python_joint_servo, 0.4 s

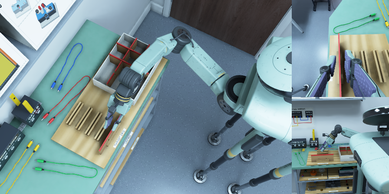R joints 28 95 -67 106 -76 73 -3, 659 330 147, 6 60 -80, 99 -10 0, 20. Torso joints 598. Base. Camera 414 674 1489, 11 -36 -93, -91 -41 5
arm.servo_j([0.497, 1.655, -1.169, 1.852, -1.330, 1.282, -0.058])
arm.gripper.move(0.020)
torso.move(0.598)
base.move(0.000, 0.000, 0.000)

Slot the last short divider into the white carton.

arm.servo_j([0.482, 1.635, -1.181, 1.844, -1.332, 1.273, -0.098])
